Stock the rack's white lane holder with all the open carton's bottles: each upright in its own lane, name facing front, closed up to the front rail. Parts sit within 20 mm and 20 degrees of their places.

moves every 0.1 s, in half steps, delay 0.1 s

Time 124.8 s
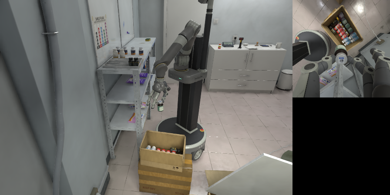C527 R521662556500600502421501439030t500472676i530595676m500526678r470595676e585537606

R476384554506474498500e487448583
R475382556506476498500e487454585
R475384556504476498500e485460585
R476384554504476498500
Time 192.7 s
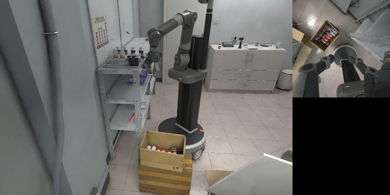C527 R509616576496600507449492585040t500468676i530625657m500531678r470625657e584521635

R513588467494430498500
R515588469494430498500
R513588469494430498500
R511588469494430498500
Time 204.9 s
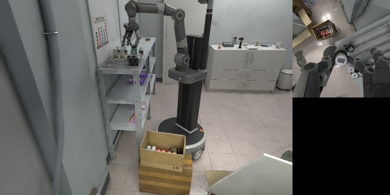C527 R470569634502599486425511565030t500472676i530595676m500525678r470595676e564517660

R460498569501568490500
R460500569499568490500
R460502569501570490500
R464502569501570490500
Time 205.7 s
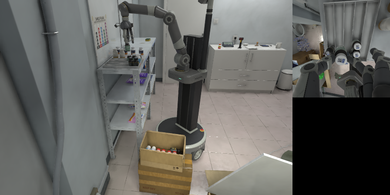C527 R453569664502599484523515596030t500472676i530595676m500525678r470595676e546523658

R469506564501568490500
R471510556501564490500
R476512550501560490500
R483510539501548492500
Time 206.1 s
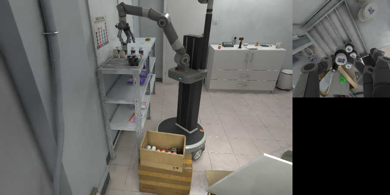C527 R446571678502599483570510571030t500472676i530595676m500525678r470595676e535528658

R490510523502534494500
R495504510502516498500
hold
hold
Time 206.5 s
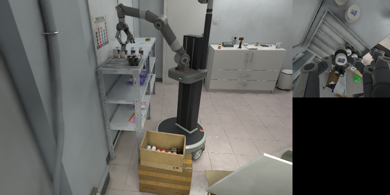C527 R443573684502599484587506550030t500472676i530595676m500525678r470595676e530531658

R502500500
hold
hold
R500524502496502500500
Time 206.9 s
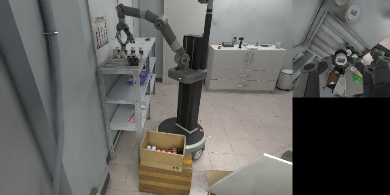C527 R443573684502599484586506550030t500472676i530595676m500525678r470595676e530530658

R500550502492502501500
R498564500492502501500
R500564500
R500560500
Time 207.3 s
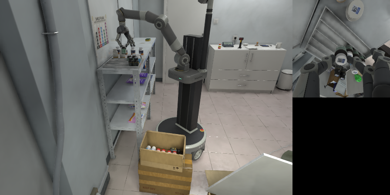C527 R443582684501598480587509549030t500472676i530595676m500525678r470595676e531530657

R500550500
R502536500
R502522500
R501514508
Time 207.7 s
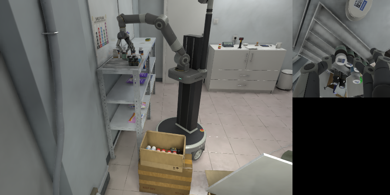C527 R443593684501598479587509549030t500472676i530595676m500525678r470595676e531530655

R501512512
R502514504506500498500
R503516492514500497500
R500516478522500498500
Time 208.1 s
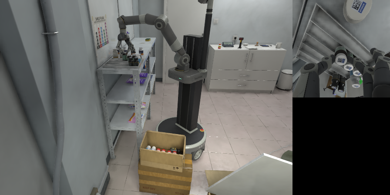C527 R443597685502598481587508549030t500472676i530595676m500525678r470595676e531530654

R500512474526500498500
R500508480520500498500
R501504490510500499500
hold
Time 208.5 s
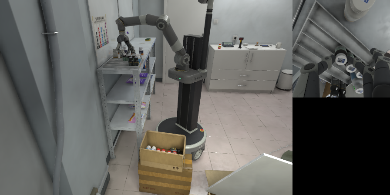C527 R443600681503600497587499549030t500472676i530595676m500525678r470595676e533530647

R500500500
hold
hold
hold
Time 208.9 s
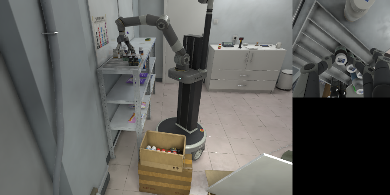C527 R443600681504600498587498549030t500472676i530595676m500525678r470595676e533530647

Rt500506499i500499500m500491498
Rt500502499i500499500m500497499
Rt500499500i500501500m500501500
Rt500498500i500501500m500502500
Rt500497500m500503500
hold
Rt500498500
Ri500512494m500502500r500512494
R500496500i500517490r500519489
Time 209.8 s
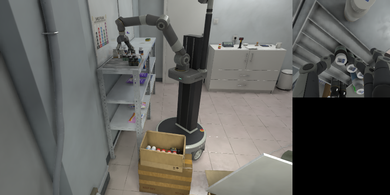C527 R443600681504600498587498549037t500468676i530596676m500529678r470595676e533530647

R500472500i500517490r500523486
R502446496500498500500i500515490
R512436481500486500500i500513490r500511491
R521442462500472500500i500509492r500506494
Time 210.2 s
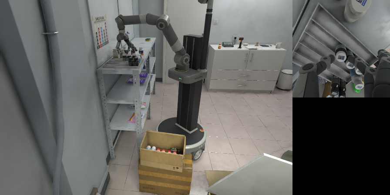C527 R443594680503600498587498550039t500468676i530615665m500530678r470618663e534530648

R533466432498452502500i500506495r500505496
R545488409498436504500
R550498400498428504500
R550500400500428504500
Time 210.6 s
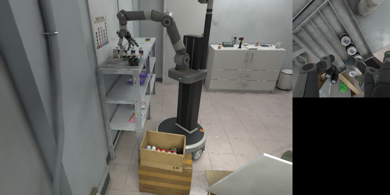C527 R450586667502600498565500576039t500468676i530625657m500530678r470625657e546524649

R550502402500428504500
R552500402500428504500
R554498402500430502500
R554500404500430502500
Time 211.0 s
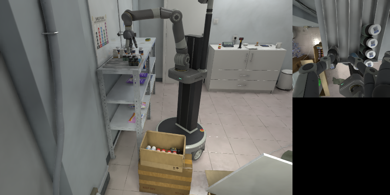C527 R462586645499600499514501599039t500468676i530625657m500530678r470625657e561518654

R554502404502428504500
R556502404502430504500
R554502402502430502500
R552504402502430502500
